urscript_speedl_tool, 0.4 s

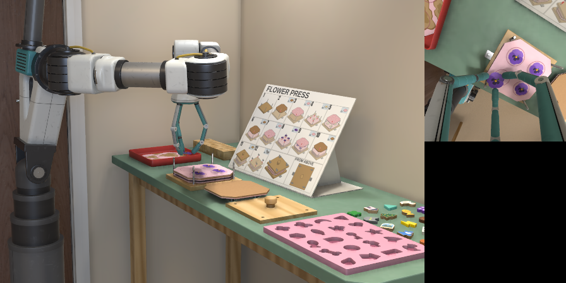R -79 429 2056, 0 100 0, 48 0 -88, 33, tips 0 -22 199, 20 12 199, -21 12 199. Base. Camera 518, 0 19 98, 100 0 0

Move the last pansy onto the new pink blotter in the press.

speedl(in_tool([-0.002, 0.020, 0.088, 0.00, 0.00, 0.00]), a=5)
rq_move(210)
set_thumb([0.000, 0.000, 0.000])
set_index([0.000, 0.000, 0.000])
set_middle([0.002, 0.002, 0.001])
set_base([0.000, 0.000, 0.000])
